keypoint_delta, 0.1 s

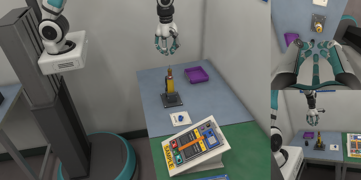R 92 499 960, 0 100 0, -78 0 62, 28, tips 0 -22 145, 19 -6 145, 12 17 145, -13 18 144, -20 -6 145. Camera 776, -8 60 80, 99 14 0

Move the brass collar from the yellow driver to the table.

R500507461503500495497500505t500498502i504499502m502503502r498502502l496499502
